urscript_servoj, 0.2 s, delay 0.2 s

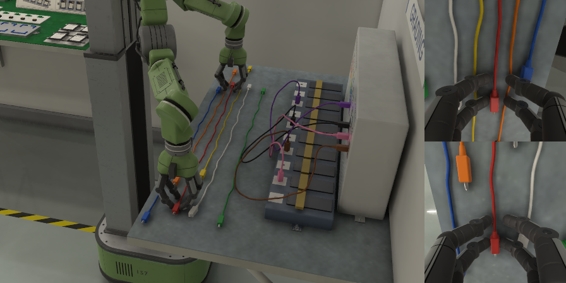R joints 64 -10 38 63 35 -109 -27, 253 -546 16, 1 -1 -100, 100 -2 1, 13, tips 18 -11 147, 18 18 147, -18 13 147, -18 -14 147. L joints -31 -46 42 93 35 -108 69, 256 90 16, 0 1 -100, -100 -5 0, 18, tips 18 21 146, 18 -13 147, -18 -15 146, -18 20 147. Torso joints 831. Base. Camera 535 -1454 816, -18 81 -55, 97 23 2
servoj([1.1099, -0.1792, 0.6686, 1.0912, 0.6161, -1.9099, -0.4781]) # right
rq_move(229) # right
set_thumb([0.018, -0.011, 0.147]) # right
set_index([0.018, 0.018, 0.147]) # right
set_middle([-0.018, 0.013, 0.147]) # right
set_ring([-0.018, -0.014, 0.147]) # right
servoj([-0.5480, -0.8050, 0.7372, 1.6163, 0.6030, -1.8888, 1.2036]) # left
rq_move(218) # left
set_thumb([0.018, 0.021, 0.146]) # left
set_index([0.018, -0.013, 0.147]) # left
set_middle([-0.018, -0.015, 0.146]) # left
set_ring([-0.018, 0.020, 0.147]) # left
set_torso([0.831])
set_base([0.000, 0.000, 0.0000])

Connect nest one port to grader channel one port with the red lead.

servoj([1.1073, -0.1783, 0.6656, 1.0888, 0.6085, -1.9092, -0.4771]) # right
rq_move(255) # right
set_thumb([0.018, -0.003, 0.147]) # right
set_index([0.018, 0.008, 0.147]) # right
set_middle([-0.018, 0.013, 0.146]) # right
servoj([-0.5488, -0.8035, 0.7283, 1.6165, 0.5904, -1.8700, 1.1945]) # left
rq_move(230) # left
set_thumb([0.018, 0.022, 0.146]) # left
set_index([0.018, -0.005, 0.147]) # left
set_middle([-0.018, -0.007, 0.147]) # left
set_ring([-0.018, 0.019, 0.147]) # left
set_base([0.000, 0.000, -0.0002])
